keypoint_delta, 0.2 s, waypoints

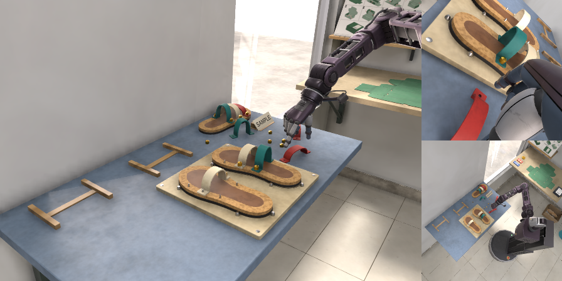R 259 461 954, -1 100 0, -79 -1 -61, 61, tips 13 -11 103, 13 89 104, 5 37 62, -8 34 55, -18 33 50. Base. Camera 513, 1 44 90, 100 -2 0

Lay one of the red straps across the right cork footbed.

R498513500502500499503501498t500500500i500500500m500500500r500500500l500500499 B500500500
